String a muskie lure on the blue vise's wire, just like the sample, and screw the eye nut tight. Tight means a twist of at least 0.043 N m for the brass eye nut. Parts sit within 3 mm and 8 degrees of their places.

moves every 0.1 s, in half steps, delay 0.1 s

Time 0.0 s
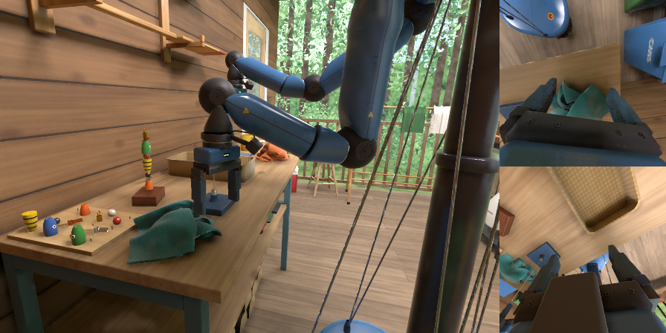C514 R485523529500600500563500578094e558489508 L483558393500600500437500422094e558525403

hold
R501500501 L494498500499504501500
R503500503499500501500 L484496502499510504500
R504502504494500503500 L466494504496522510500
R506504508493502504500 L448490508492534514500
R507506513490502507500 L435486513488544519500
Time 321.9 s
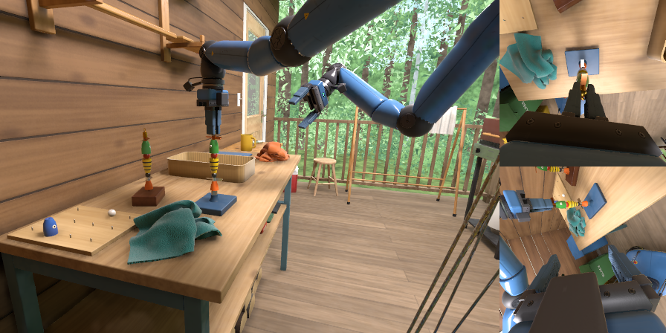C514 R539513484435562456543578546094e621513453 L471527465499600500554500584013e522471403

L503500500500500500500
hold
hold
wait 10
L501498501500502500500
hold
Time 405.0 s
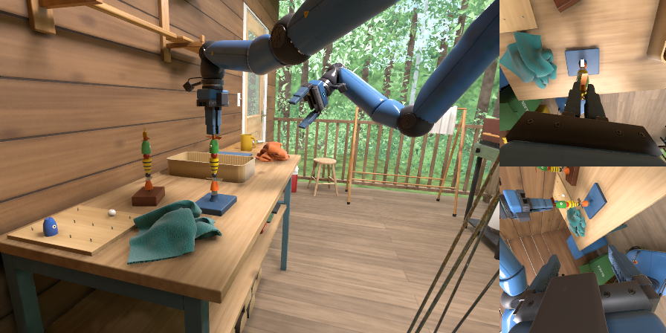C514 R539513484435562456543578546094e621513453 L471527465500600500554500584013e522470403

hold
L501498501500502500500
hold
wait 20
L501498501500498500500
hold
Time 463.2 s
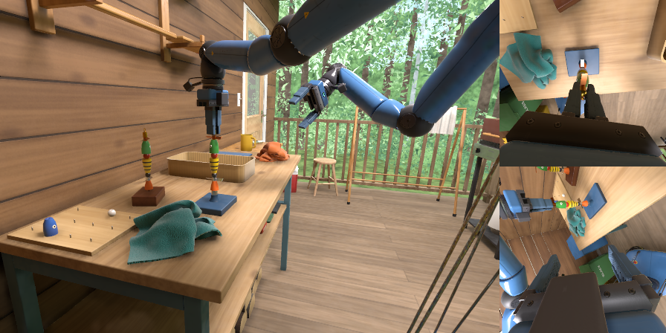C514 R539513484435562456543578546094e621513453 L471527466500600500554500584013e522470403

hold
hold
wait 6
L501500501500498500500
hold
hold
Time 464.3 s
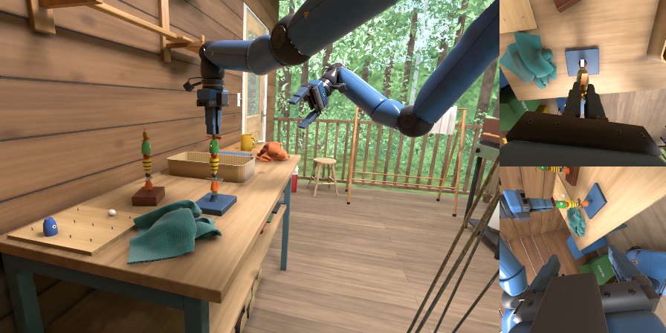C514 R539512484435562456543578546094e621513453 L471527466500600500554500584013e522470403

hold
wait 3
L503498500500502500500
hold
hold
hold
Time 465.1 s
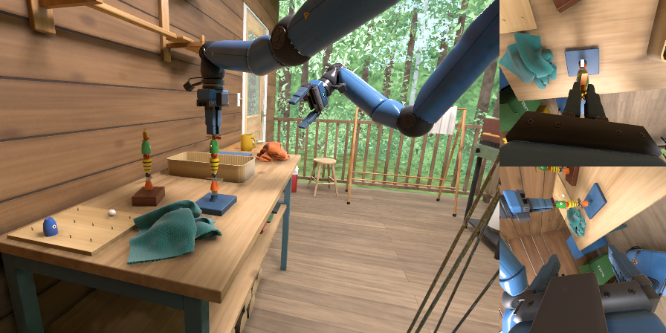C514 R539513484435562456543578546094e621513453 L471527466500600500554500584013e522470403

hold
hold
hold
L501498501500498500500
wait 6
L503498500500502500500
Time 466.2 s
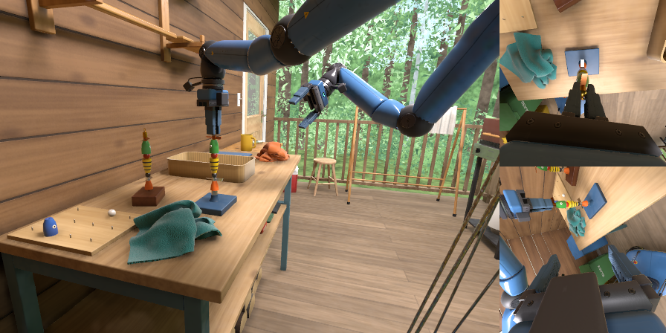C514 R539513484435562456543578546094e621513453 L471527466500600500554500584013e522470403

hold
hold
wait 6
L501498501500498500500
hold
hold
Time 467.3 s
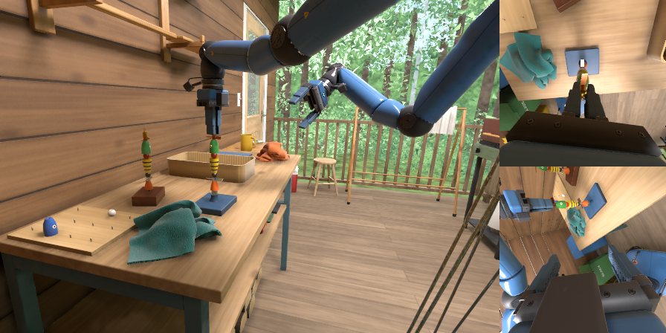C514 R539513484435562456543578546094e621513453 L471527466500600500554500584013e522470403

hold
hold
hold
hold
hold
hold
hold
hold
L503498500500502500500
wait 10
L501498501500498500500
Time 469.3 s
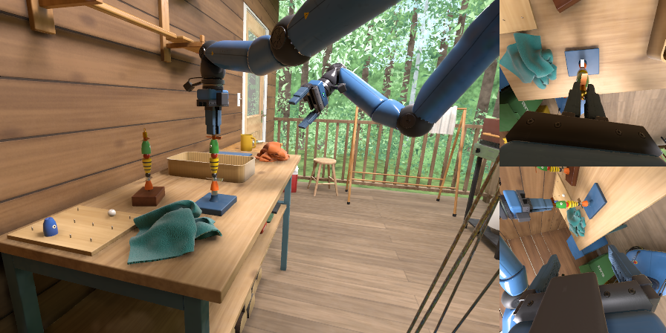C514 R539513484435562456543578546094e621513453 L471527466500600500554500584013e522470403

hold
hold
hold
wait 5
L503498500500502500500
hold
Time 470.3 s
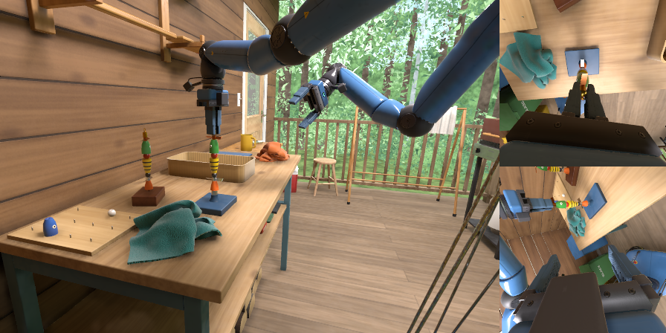C514 R539513484435562456543578546094e621513453 L471527466500600500554500584013e522470403

hold
hold
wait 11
L501498501500498500500
hold
hold
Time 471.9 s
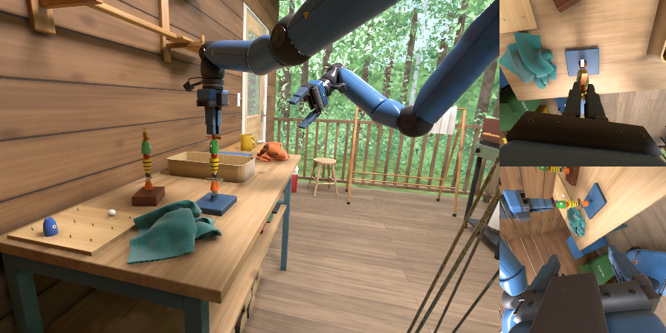C514 R539513484435562456543578546094e621513453 L471527466500600500554500584013e522470403

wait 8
L503498500500502500500
hold
hold
hold
hold
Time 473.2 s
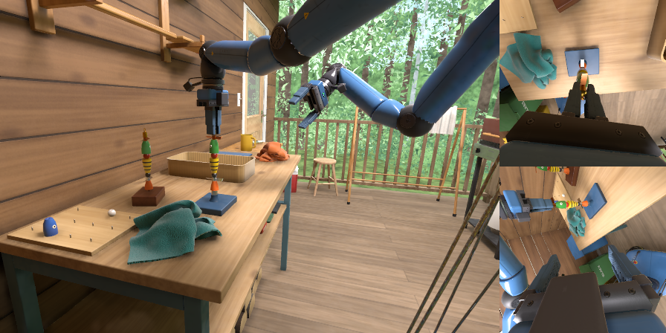C514 R539513484435562456543578546094e621513453 L471527466500600500554500584013e522470403

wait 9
L501498501500498500500
hold
hold
hold
hold
hold
hold
hold
hold
L503498500500502500500
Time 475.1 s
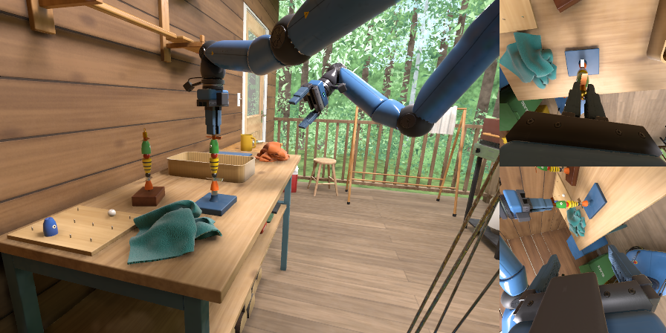C514 R539513484435562456543578546094e621513453 L471527466500600500554500584013e522470403

hold
hold
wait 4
L501498501500498500500
hold
hold
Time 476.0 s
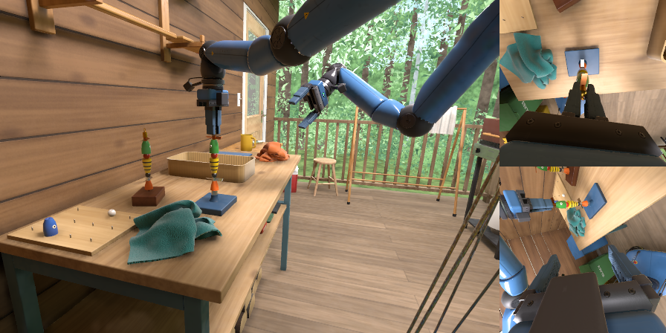C514 R539513484435562456543578546094e621513453 L471527466500600500554500584013e522470403

hold
hold
hold
L501498499500502500500
hold
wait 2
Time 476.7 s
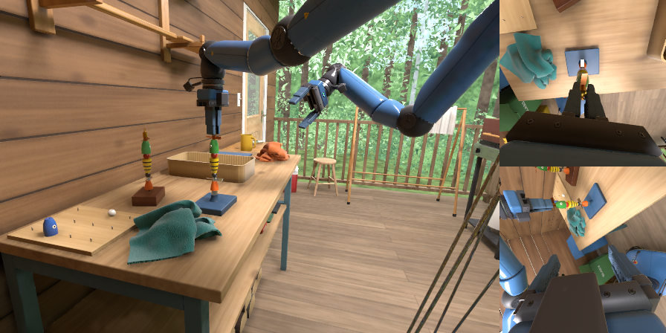C514 R539513484435562456543578546094e621513453 L471527466500600500554500584013e522470403

hold
hold
hold
L501498501500498500500
hold
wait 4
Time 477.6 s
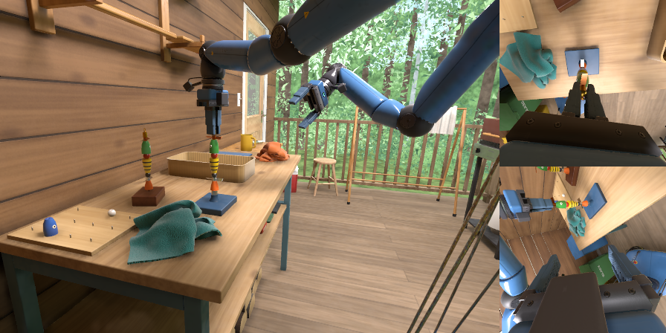C514 R539513484435562456543578546094e621513453 L471527466500600500554500584013e522470403

hold
hold
L501498499500502500500
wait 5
L501498501500498500500
hold
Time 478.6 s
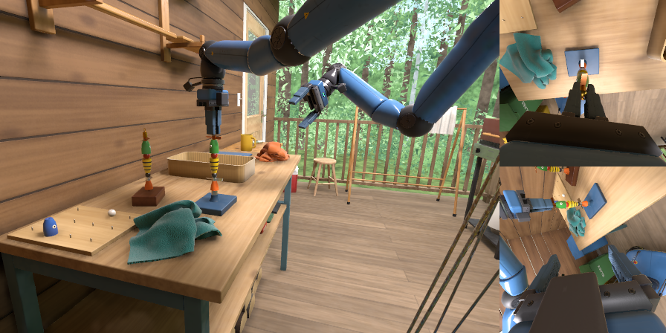C514 R539513484435562456543578546094e621513453 L471527466500600500554500584013e522470403

hold
hold
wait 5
L501498499500502500500
hold
hold
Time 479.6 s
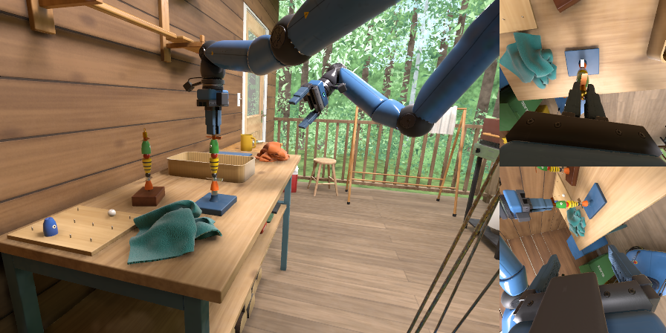C514 R539513484435562456543578546094e621513453 L471527466500600500554500584013e522470403

hold
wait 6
L501498501500498500500
hold
hold
hold
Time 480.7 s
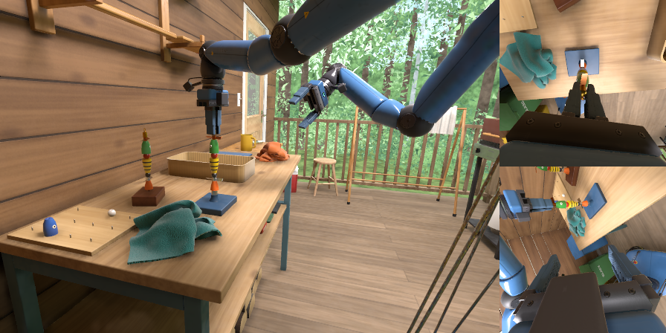C514 R539513484435562456543578546094e621513453 L471527466500600500554500584013e522470403

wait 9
L500498500500502500500
hold
hold
hold
hold
L501498501500498500500
hold
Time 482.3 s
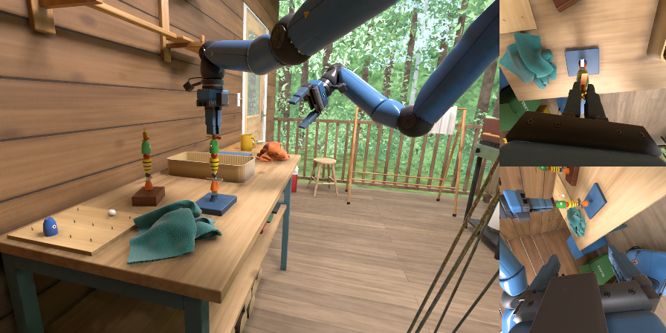C514 R539513484435562456543578546094e621513453 L471527466500600500554500584013e522470403

hold
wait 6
L500498500500502500500
hold
hold
hold
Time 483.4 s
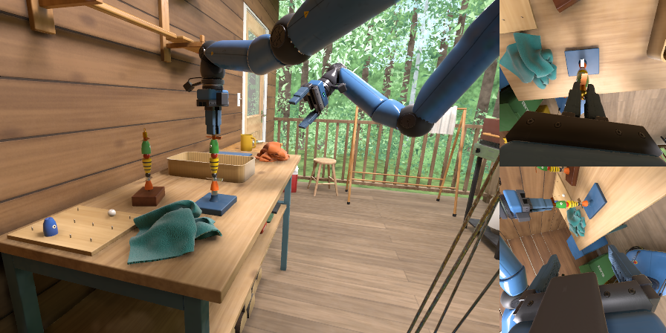C514 R539513484435562456543578546094e621513453 L472527466500600500554500584013e522470403

hold
hold
hold
hold
hold
L501498501500498500500
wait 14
L500498500500502500500
hold
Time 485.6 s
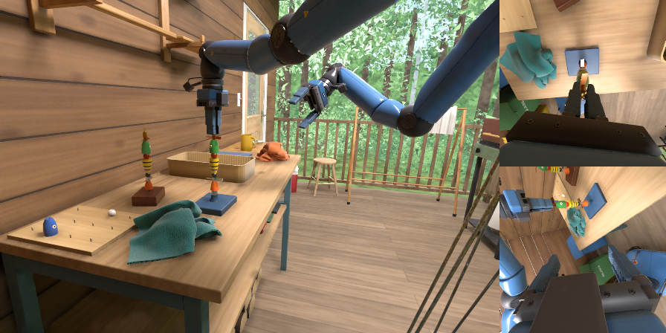C514 R539513484435562456543578546094e621513453 L472527466500600500554500584013e522470403

hold
hold
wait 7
L501498501500498500500
hold
hold
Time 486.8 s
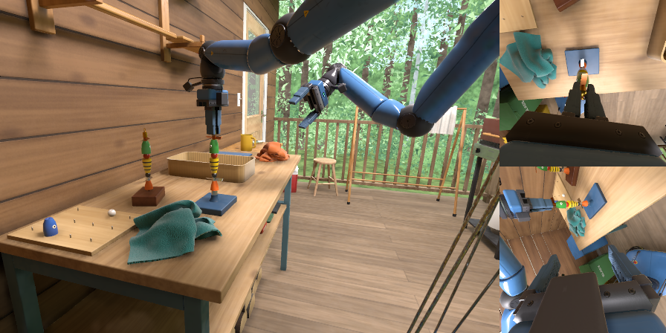C514 R539513484435562456543578546094e621513453 L472527466500600500554500584013e522469403

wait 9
L500498500500502500500
hold
hold
hold
hold
hold
L501498501500498500500
hold
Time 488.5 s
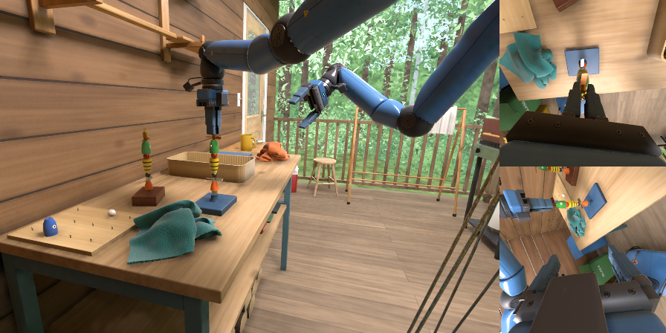C514 R539513484435562456543578546094e621513453 L472527466500600500554500584013e522469403

hold
hold
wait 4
L500500500501502501500
hold
hold
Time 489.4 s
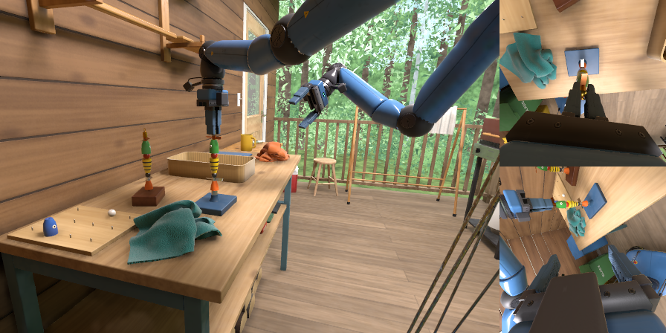C514 R539513484435562456543578546094e621513453 L471527466500600500554500584013e522470403

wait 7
L503500500500498500500
hold
hold
hold
hold
hold
hold
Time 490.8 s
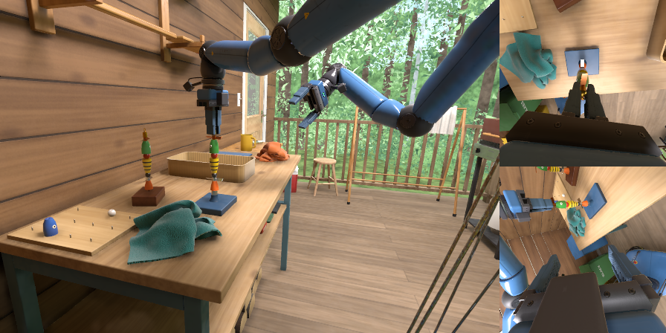C514 R539513484435562456543578546094e621513453 L471527466500600500554500584013e522471403

hold
hold
hold
hold
L501500499500502500500
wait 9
L501500501499498499500
hold
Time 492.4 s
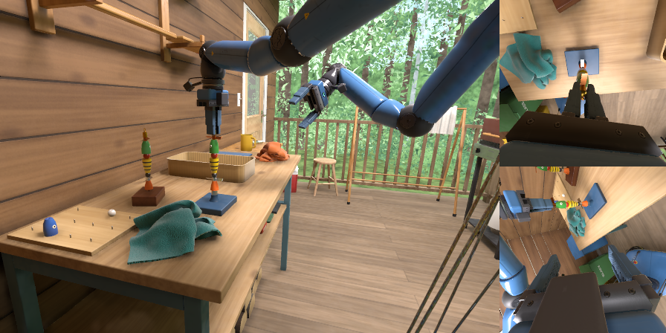C514 R539513484435562456543578546094e621513453 L471527466500600500554500584013e522471403

hold
hold
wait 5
L501498499500502500500
hold
hold
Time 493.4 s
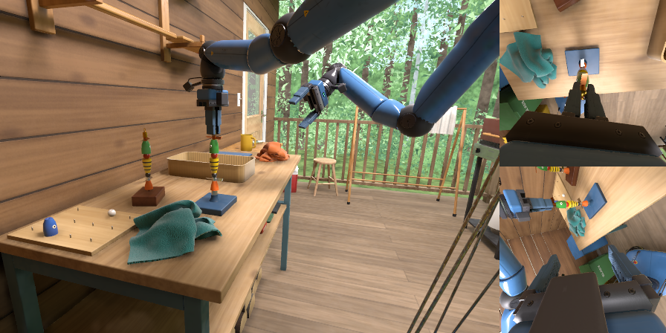C514 R539513484435562456543578546094e621513453 L472527466500600500554500584013e522470403

hold
hold
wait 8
L501500501500498500500
hold
hold
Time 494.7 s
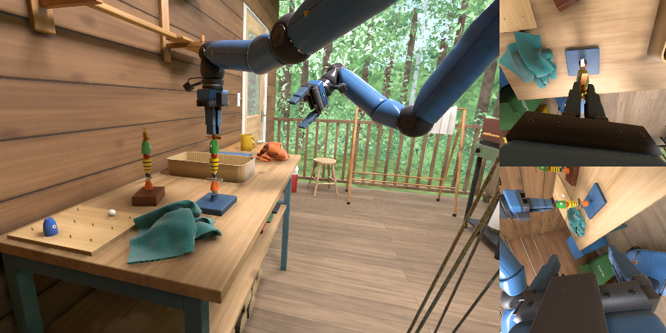C514 R539512484435562456543578546094e621513453 L472527466500600500554500584013e522469404

hold
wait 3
L501498499500502500500
hold
hold
hold
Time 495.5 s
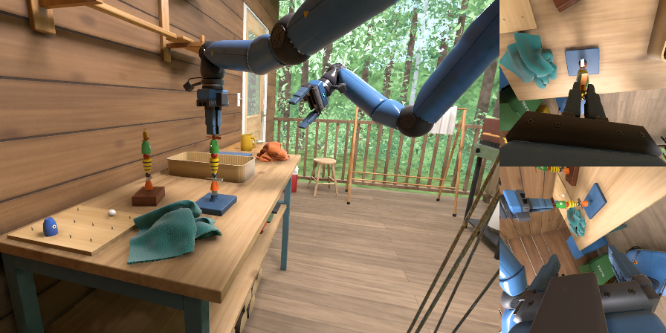C514 R539513484435562456543578546094e621513453 L472527466500600499554500584013e522470403

hold
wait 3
L501500501500498500500
hold
hold
hold
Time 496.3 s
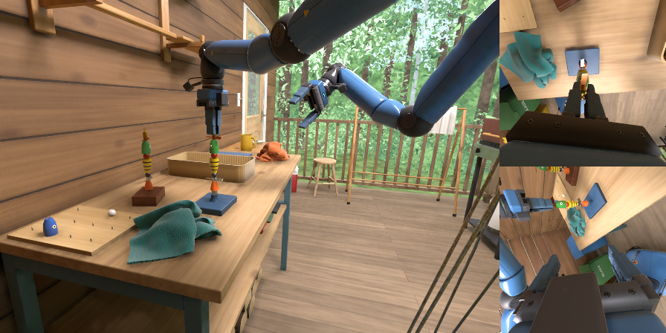C514 R539513484435562456543578546094e621513453 L472527466500600499554500584013e522469404

hold
hold
hold
L501498499500502500500
hold
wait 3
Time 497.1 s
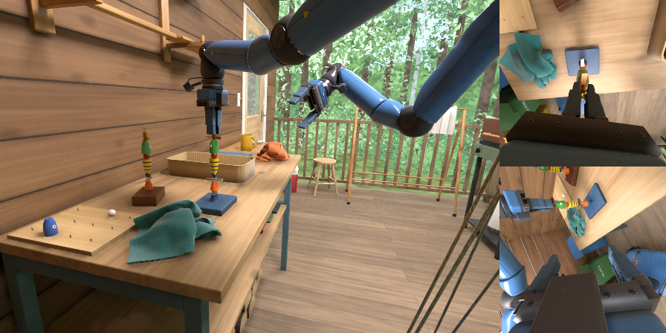C514 R539513484435562456543578546094e621513453 L472527466500600500554500584013e522470403

hold
hold
hold
L501500501500498500500
hold
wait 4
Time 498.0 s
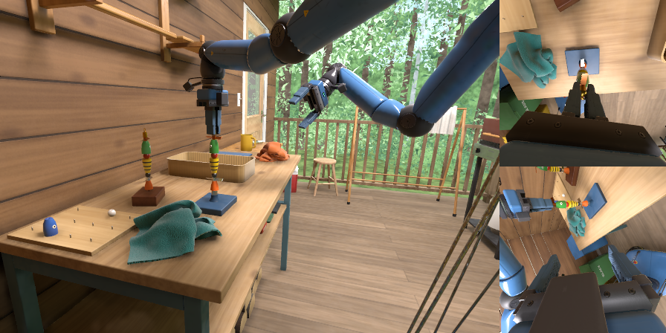C514 R539513484435562456543578546094e621513453 L472527466500600499554500584013e522469404

hold
L501498499500502500500
hold
hold
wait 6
L501500501500498500500
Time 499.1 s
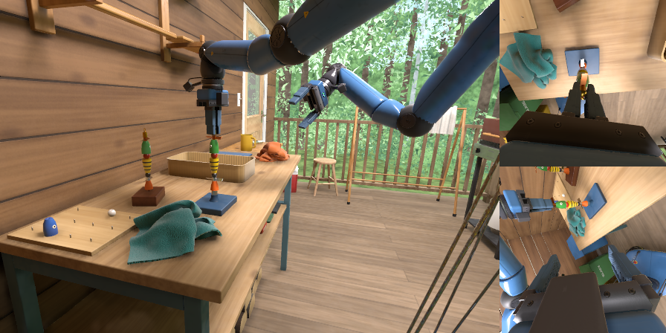C514 R539513484435562456543578546094e621513453 L472527466500600500554500584013e522470403

hold
hold
hold
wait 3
L501500499500502500500
hold
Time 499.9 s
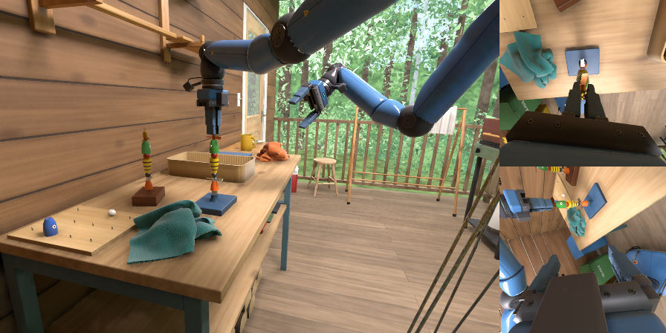C514 R539513484435562456543578546094e621513453 L472527466500600499554500584013e522470403

hold
hold
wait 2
L501500501500498500500
hold
hold
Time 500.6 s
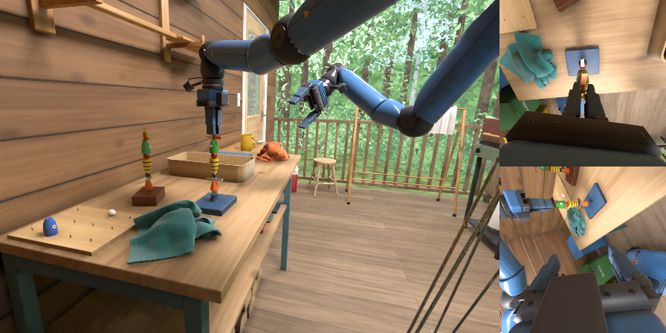C514 R539513484435562456543578546094e621513453 L472527466500600499554500584013e522469403

hold
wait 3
L501498499500502500500
hold
hold
hold
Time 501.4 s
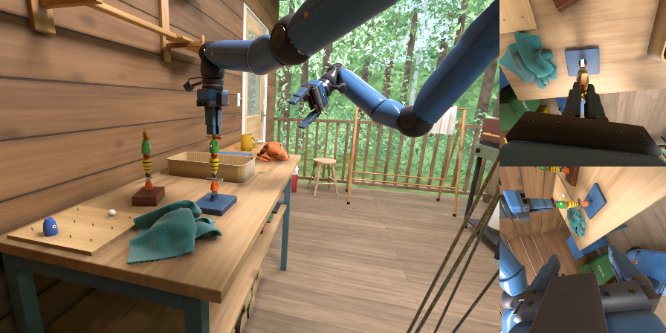C514 R539513484435562456543578546094e621513453 L472527466500600500554500584013e522470403

hold
hold
hold
L501500501500498500500
hold
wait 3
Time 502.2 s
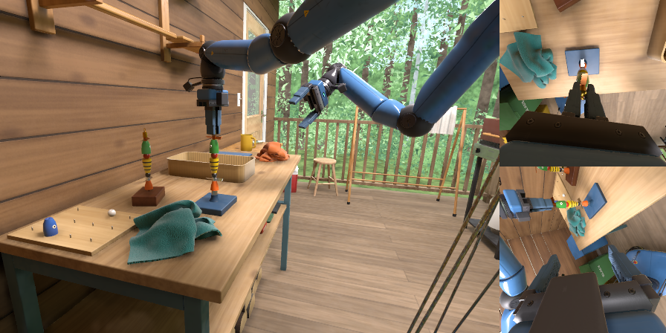C514 R539513484435562456543578546094e621513453 L472527466500600499554500584013e522469404

hold
L501498499500502500500
hold
hold
hold
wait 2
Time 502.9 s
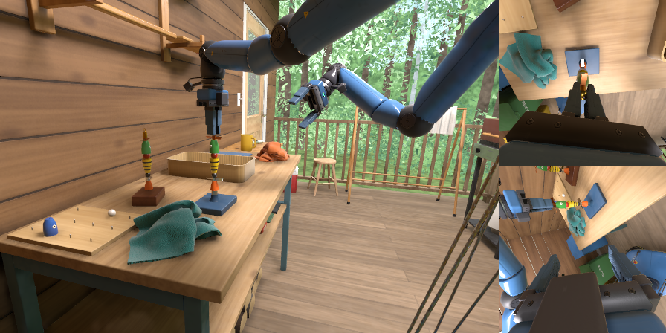C514 R539513484435562456543578546094e621513453 L472527466500600499554500584013e522470403

hold
hold
hold
L501500501500498500500
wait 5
L501498499500502500500
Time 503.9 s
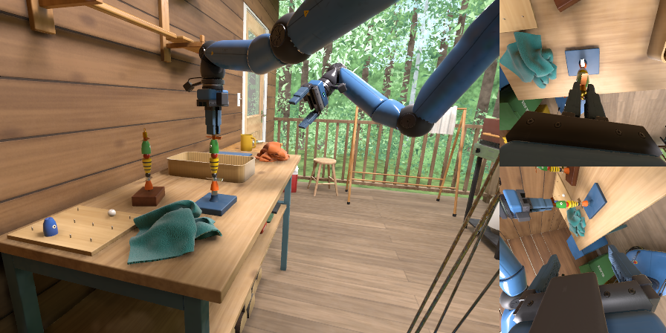C514 R539513484435562456543578546094e621513453 L472527466500600499554501584013e522469404

hold
hold
hold
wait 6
L501500501500498500500
hold
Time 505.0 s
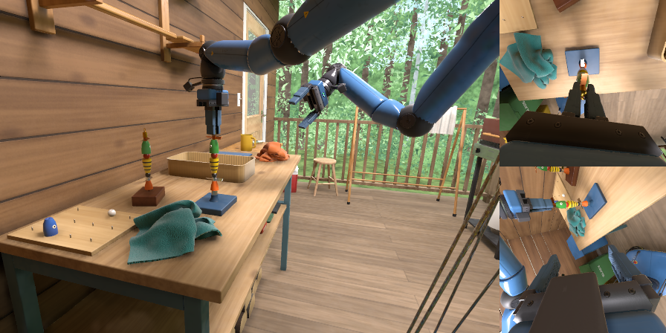C514 R539513484435562456543578546094e621513453 L472527466500600499554501584013e522470403

hold
hold
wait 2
L501498499500502500500
hold
hold
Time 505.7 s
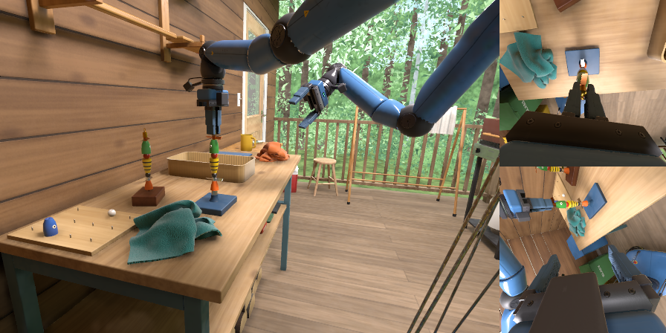C514 R539513484435562456543578546094e621513453 L472527466500600499554501584013e522470403

hold
hold
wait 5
L501500501500498500500
hold
hold
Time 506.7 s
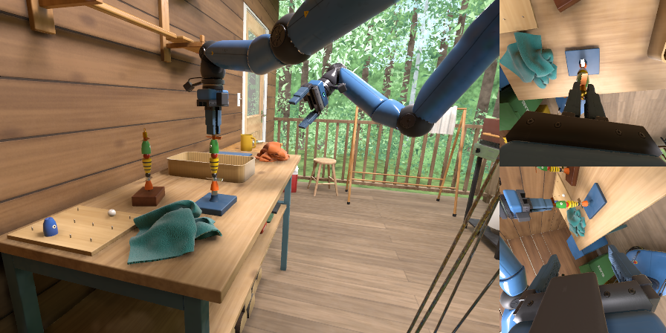C514 R539513484435562456543578546094e621513453 L472527466500600499554501584013e522470404

hold
hold
hold
L501500499500502500500
hold
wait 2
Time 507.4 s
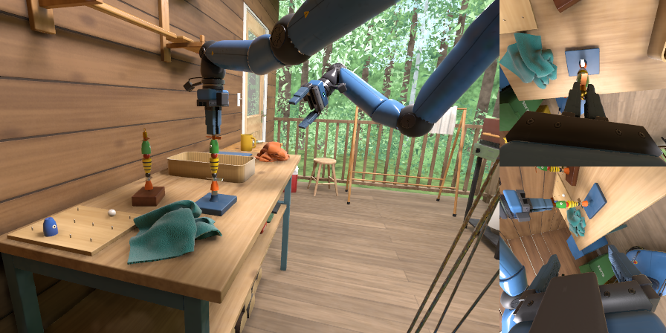C514 R539513484435562456543578546094e621513453 L472527466500600499554501584013e522470403

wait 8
L501500501500498500500
hold
hold
hold
hold
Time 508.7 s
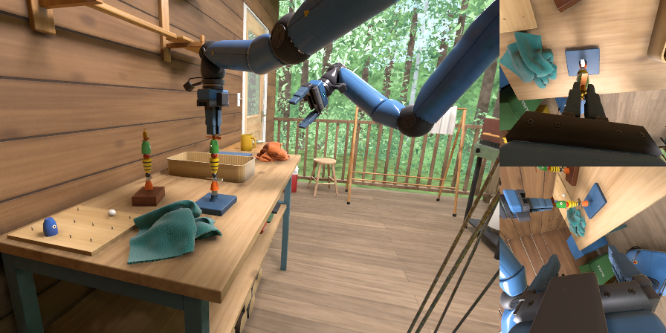C514 R539513484435562456543578546094e621513453 L472527466500600499554501584013e522469404

hold
L501500499500502500500
hold
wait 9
L501500501500498500500
hold
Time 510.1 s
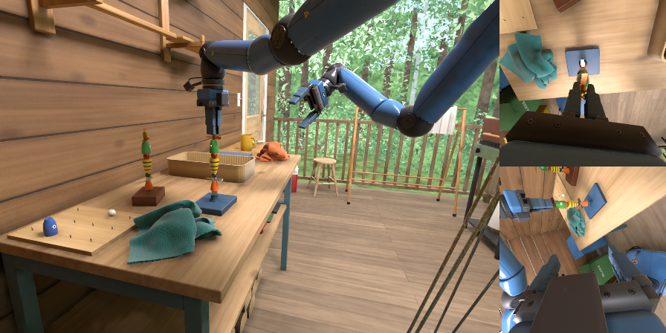C514 R539513484435562456543578546094e621513453 L472527466500600499554501584013e522470404

hold
hold
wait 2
L500500500500502500500
hold
hold
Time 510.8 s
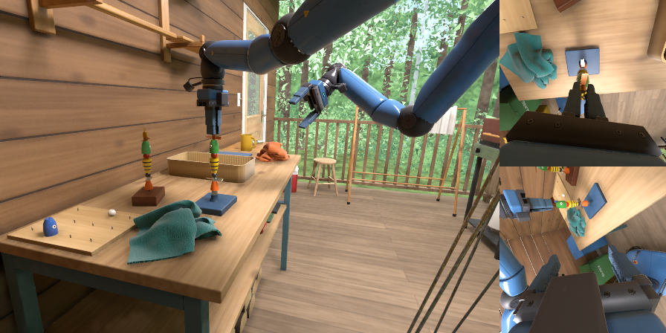C514 R539513484435562456543578546094e621513453 L472527466500600499554501584013e522469404

hold
hold
hold
hold
hold
hold
L501500501500498500500
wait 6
L500500500500502500500
hold
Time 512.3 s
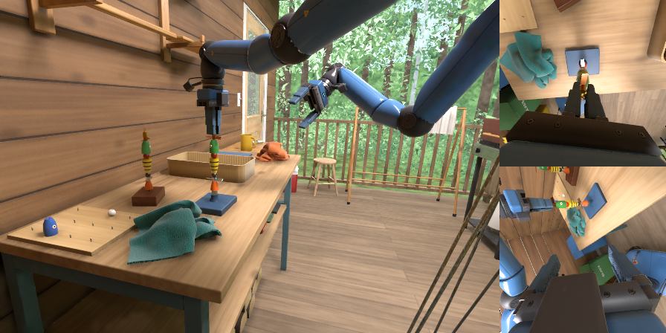C514 R539513484435562456543578546094e621513453 L472527466500600499554501584013e522469404

hold
hold
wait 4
L501500501500498500500
hold
hold
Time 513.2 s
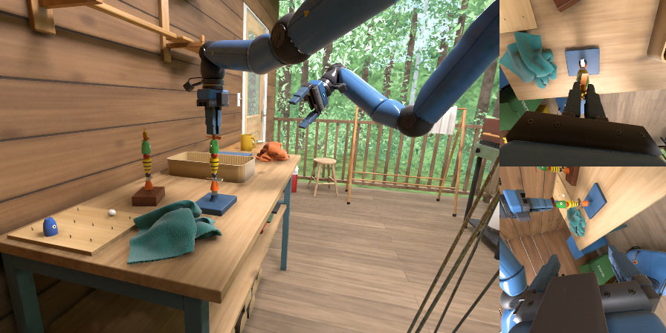C514 R539513484435562456543578546094e621513453 L472527466500600499554501584013e522469404

hold
hold
hold
hold
hold
L500500500500502500500
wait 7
L501500501500498500500
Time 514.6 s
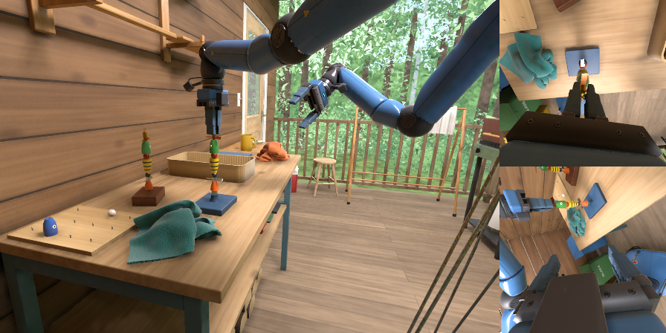C514 R539513484435562456543578546094e621513453 L472527466500600499554501584013e522469404

hold
hold
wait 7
L500500500500502500500
hold
hold
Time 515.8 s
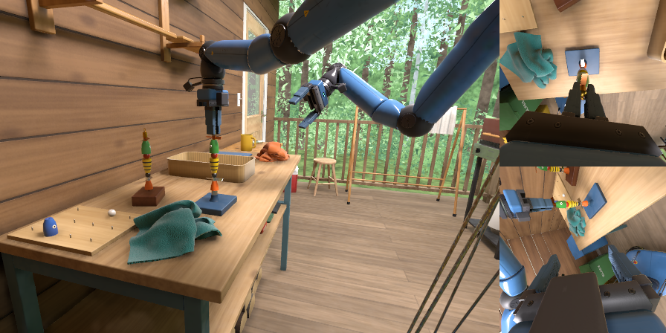C514 R539513484435562456543578546094e621513453 L472527466500600499554500584013e522469404

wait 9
L501500501500498500500
hold
hold
hold
hold
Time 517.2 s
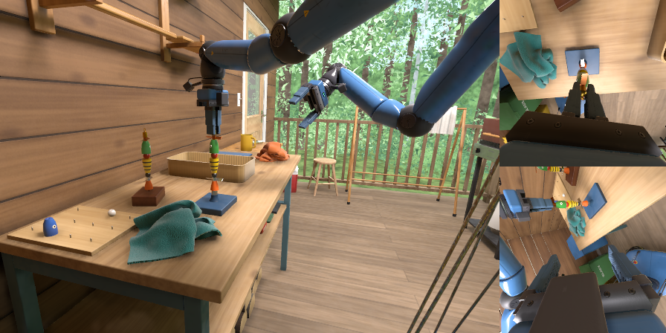C514 R539513484435562456543578546094e621513453 L472527466500600499554501584013e522469404

hold
L500500500500502500500
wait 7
L501500501500498500500
hold
hold
